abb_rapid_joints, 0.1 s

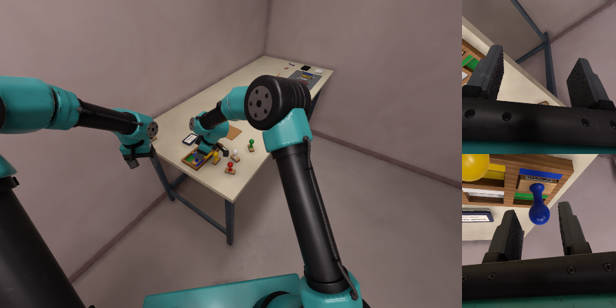R joints -23 53 89 10 28 -61, 669 64 87, 14 47 -87, -96 28 -1, 43. L joints -6 27 114 -28 47 27, 559 273 170, -2 0 -100, -1 100 0, 75. Camera 50 -10 703, 69 -8 -72, -12 -99 0
T_ROB_R: MoveAbsJ [-22.9,52.7,89.4,9.7,27.5,-60.8], vmax, fine, tool0;
T_ROB_R: g_MoveTo 43.2;
T_ROB_L: MoveAbsJ [-5.7,26.6,113.7,-28.0,46.5,26.9], vmax, fine, tool0;
T_ROB_L: g_MoveTo 75.2;

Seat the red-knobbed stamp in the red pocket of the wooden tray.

T_ROB_R: MoveAbsJ [-20.5,47.7,94.1,10.4,28.2,-63.8], vmax, fine, tool0;
T_ROB_L: MoveAbsJ [-9.2,29.9,111.4,-25.1,49.8,30.1], vmax, fine, tool0;
T_ROB_L: g_MoveTo 43.2;
